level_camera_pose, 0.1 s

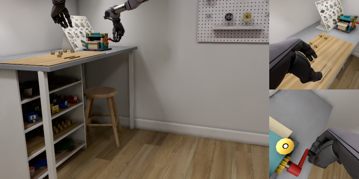R -150 120 2070, -18 94 -30, 43 34 83, 11, tips 15 33 124, 22 59 125, 5 60 125, -12 43 56, -28 40 50. L -371 2 1503, 33 91 26, 66 -3 -75, 42, tips 15 -19 125, 23 -76 126, 5 -76 125, -11 -40 66, -27 -38 59. Base. Camera 998, 0 24 97, 100 1 0
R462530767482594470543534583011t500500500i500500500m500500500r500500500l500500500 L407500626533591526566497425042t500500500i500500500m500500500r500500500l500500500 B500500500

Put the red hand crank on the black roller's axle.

R462530768482594472543533584000t502517495i499490497m500493497l500499501
